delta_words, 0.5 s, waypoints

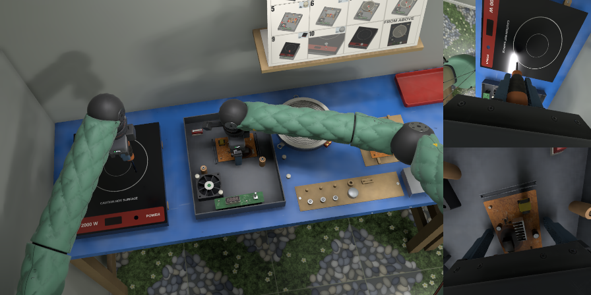R -19 1393 726, 1 100 0, -15 0 99, 106. L -322 1168 603, 0 100 0, -14 0 99, 29. Base. Camera 1415, -4 89 46, 100 5 0

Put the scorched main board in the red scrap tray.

R right 0 tipaway 0 close 56 L right 0 tipaway 0 close 29 B500500500
